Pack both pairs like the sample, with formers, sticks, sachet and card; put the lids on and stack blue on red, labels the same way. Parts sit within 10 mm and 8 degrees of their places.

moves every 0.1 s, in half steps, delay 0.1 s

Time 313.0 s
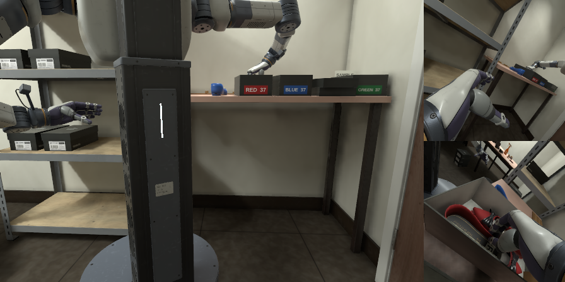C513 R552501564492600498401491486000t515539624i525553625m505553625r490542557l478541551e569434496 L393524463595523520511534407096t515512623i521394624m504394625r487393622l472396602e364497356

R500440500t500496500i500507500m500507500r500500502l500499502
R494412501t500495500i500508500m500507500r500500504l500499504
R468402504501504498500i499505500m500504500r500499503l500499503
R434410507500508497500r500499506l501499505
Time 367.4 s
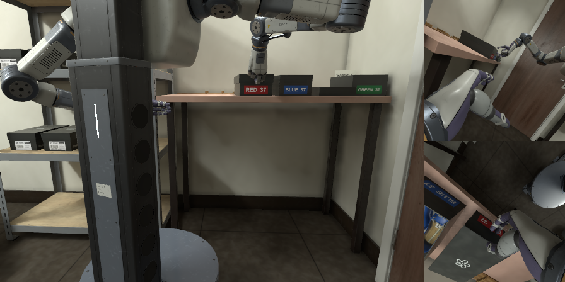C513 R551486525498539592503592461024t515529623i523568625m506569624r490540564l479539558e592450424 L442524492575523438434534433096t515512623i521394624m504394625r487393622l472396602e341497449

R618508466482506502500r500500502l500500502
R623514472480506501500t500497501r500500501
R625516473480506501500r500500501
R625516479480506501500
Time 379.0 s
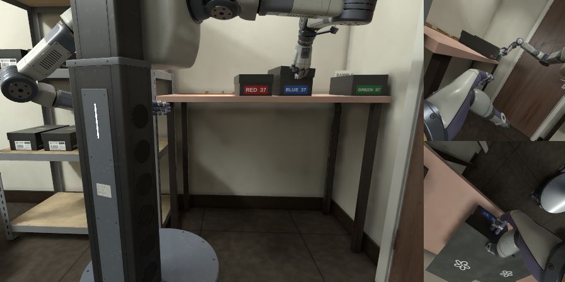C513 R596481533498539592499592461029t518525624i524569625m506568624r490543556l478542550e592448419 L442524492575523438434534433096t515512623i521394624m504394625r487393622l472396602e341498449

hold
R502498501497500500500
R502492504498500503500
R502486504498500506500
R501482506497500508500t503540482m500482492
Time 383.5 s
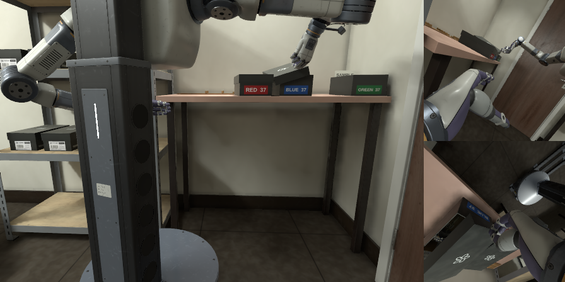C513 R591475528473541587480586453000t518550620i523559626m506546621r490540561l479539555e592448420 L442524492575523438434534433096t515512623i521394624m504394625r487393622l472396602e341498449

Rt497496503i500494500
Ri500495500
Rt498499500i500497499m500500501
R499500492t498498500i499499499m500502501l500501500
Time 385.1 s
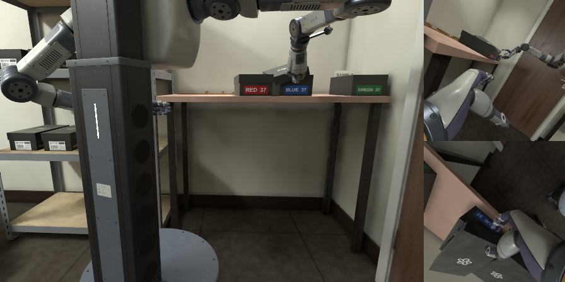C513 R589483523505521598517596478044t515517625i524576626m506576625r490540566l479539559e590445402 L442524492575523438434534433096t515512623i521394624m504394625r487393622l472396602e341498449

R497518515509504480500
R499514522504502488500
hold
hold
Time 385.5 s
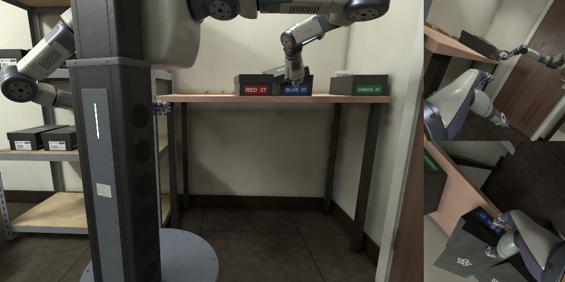C513 R589486525510515598529594483044t515517625i524576626m506577625r490540566l479539559e590448404 L442524492575523438434534433096t515512623i521394624m504394625r487393622l472396602e341498449

hold
hold
R501502513502500501500
R501504526
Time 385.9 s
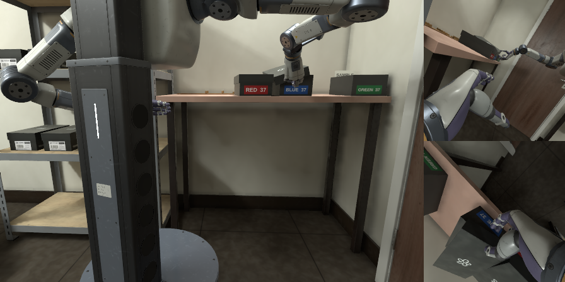C513 R589486525510515598529594482044t515517625i524576626m506577625r490540566l479539559e590448404 L442524492575523438434534433096t515512623i521394624m504394625r487393622l472396602e341498449

R500506527
R500504517
R500502507
R500500503
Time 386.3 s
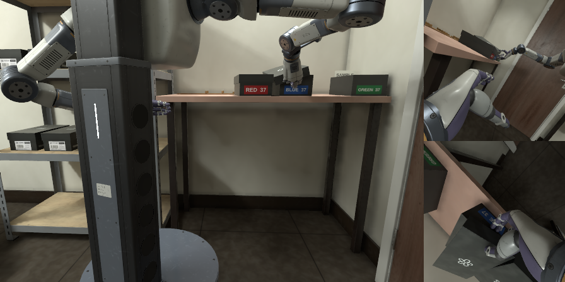C513 R589487530510515598528594483044t515517625i524576626m506577625r490540566l479539559e591450408 L442524492575523438434534433096t515512623i521394624m504394625r487393622l472396602e341498449

hold
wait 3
Rt500507500i500494500m500495500
hold
Rt500503500i500494500
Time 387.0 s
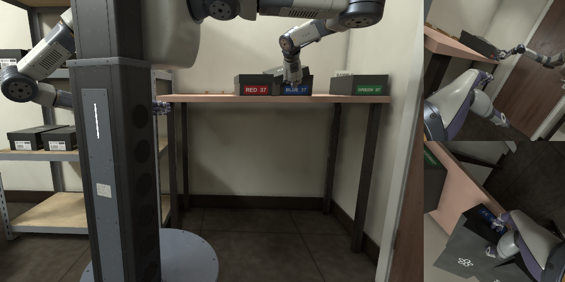C513 R589487530510515598528594483042t515518625i524575626m506576625r490540566l479539559e591450409 L442524492575523438434534433096t515512623i521394624m504394625r487393622l472396602e341498449

Rt500509498i499495499m500497499
Rt502527493i498487497m500489497r500501498l500500498
Rt504542484i498479494m500482493r500500497
Rt505546480i498477493m500480492r500500497l501500497
R500502500t505546479i497476492m499479492r500500497
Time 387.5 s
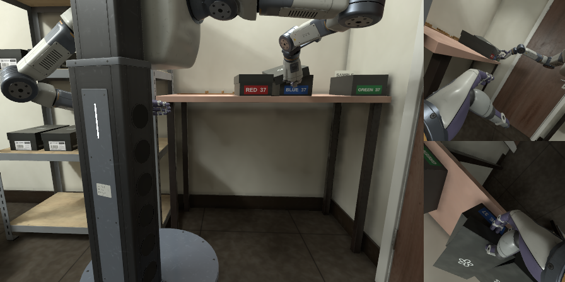C513 R589487530510514598528594483031t515523624i524569625m506569624r490540563l478539558e591450409 L442524492575523438434534433096t515512623i521394624m504394625r487393622l472396602e341498449

Rt505543480m499479491r500500497l501501498
Rt505543480i497478492r500500497l501501498
Rr500500497l500500498
Rl500500498
Rr500501497l500500498
hold
Rl500501498
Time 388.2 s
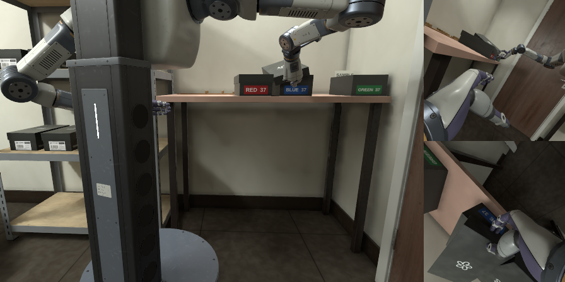C513 R589487530510514598528594483030t515525624i523568625m506570625r490540558l479540553e591450409 L442524492575523438434534433096t515512623i521394624m504394625r487393622l472396602e341498449

hold
Rr500501499
R502498501499502502500
R504490501497500505500
R508480503494500505500r499502499l500501500
R509470504490500507500
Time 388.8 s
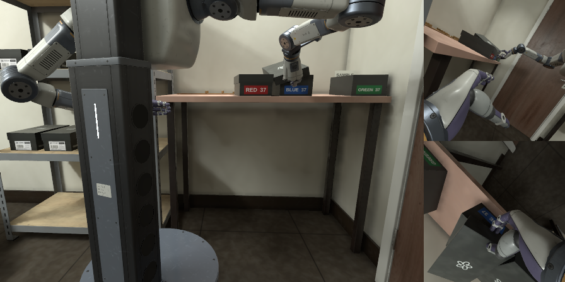C513 R589486530510516598527595482029t514525624i523569625m506570625r490542556l478541551e591450409 L442524492575523438434534433096t515512623i521394624m504394625r487393622l472396602e341498449

R508462506487500511500
R509456509484500513500
R509454511481498513500
R511454513481498513500
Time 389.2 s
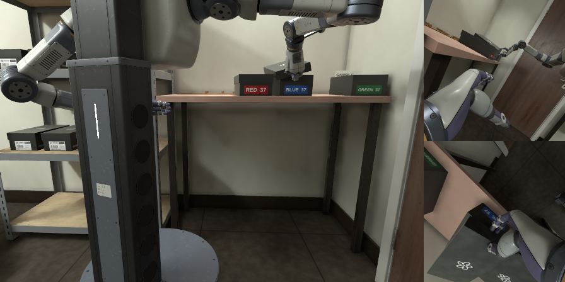C513 R591480531509525596520594474029t513525624i523569625m506570625r490543556l478542551e592449412 L442524492575523438434534433096t515512623i521394624m504394625r487393622l472396602e341498449

R510458514482500512500
R510460514483500510500
R508462516483500510500e501488547
R508466516484500508500t508543480e499486546
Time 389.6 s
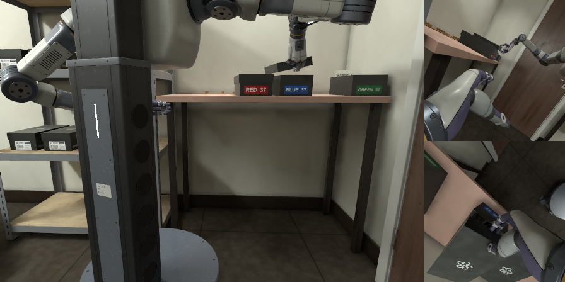C513 R593472533505539592513591461029t513525624i523569625m506570625r490543556l478542551e592448421 L442524492575523438434534433096t515512623i521394624m504394625r487393622l472396602e341498449

R505476511488500506500e499488536
hold
hold
hold
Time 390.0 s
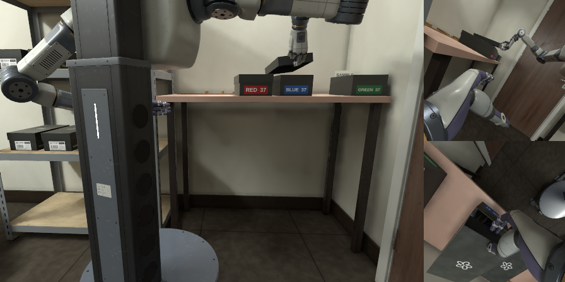C513 R594467535503547588509588453029t514525624i523569625m506570625r490543556l478542551e592446428 L442524492575523438434534433096t515512623i521394624m504394625r487393622l472396602e341498449

hold
R502506504502500501500
R503514507499500504500
R501520506
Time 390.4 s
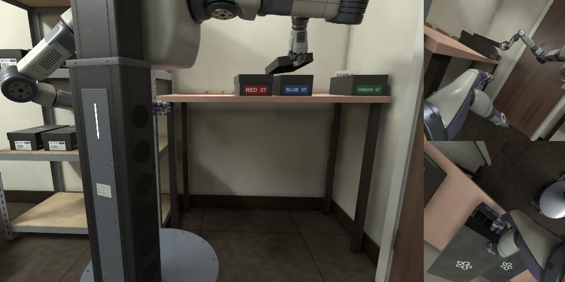C513 R594467535503547588508588453029t514525624i523569625m506570625r490543556l478542551e592446428 L442524492575523438434534433096t515512623i521394624m504394625r487393622l472396602e341498449

R502522501497500500500
R504518498500500497500
R507512497500500497500
R510506497
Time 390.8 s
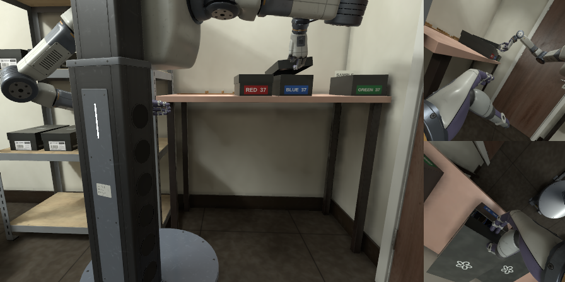C513 R594472536502548588508587452029t514525624i523569625m506570625r490543556l478542551e592447429 L442524492575523438434534433096t515512623i521394624m504394625r487393622l472396602e341498449

R511502498
R508500499
Rt509543479
hold
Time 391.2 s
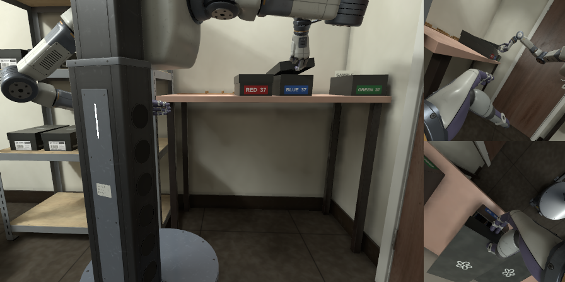C513 R596472536503548588508587452029t514525624i523569625m506570625r490543556l478542551e592447428 L442524492575523438434534433096t515512623i521394624m504394625r487393622l472396602e341498449

hold
hold
hold
R500498500
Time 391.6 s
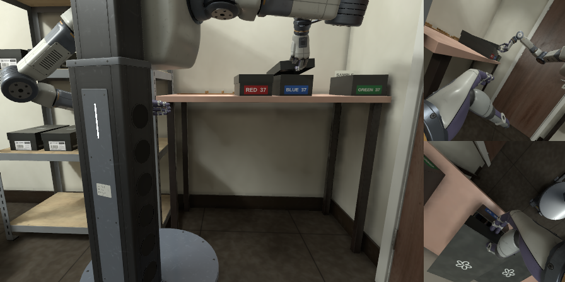C513 R596472536503548588508587452029t516525624i523569625m507570625r490543556l478542551e592447428 L442524492575523438434534433096t515512623i521394624m504394625r487393622l472396602e341498449

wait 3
R503504500501502506500
R506510499501504513500
R507514497503504517500
R505516496504502515500t506542480i498476492
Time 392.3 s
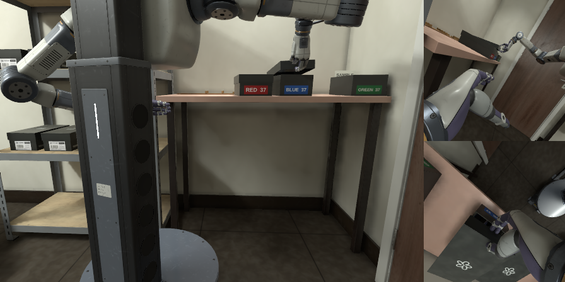C513 R597473536501548588503587452029t516525624i523569625m507570625r490543556l478542551e592447428 L442524492575523438434534433096t515512623i521394624m504394625r487393622l472396602e341498449

R503514492503500510500
R501510491
R500510490503500502500
R500512490504500501500
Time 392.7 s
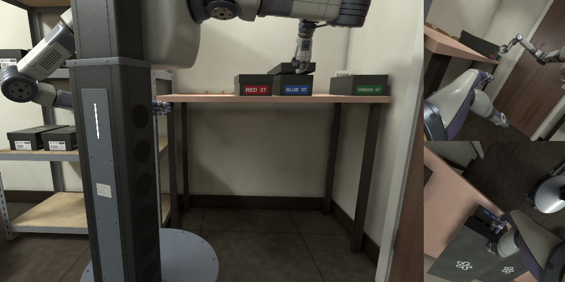C513 R597476534498547588498588453029t515526624i525569625m507570625r490543556l478542551e592448426 L442524492575523438434534433096t515512623i521394624m504394625r487393622l472396602e341498449

R500516493506500499500
R499518494506500499500
R499522494507500500500
R501520496507500500500
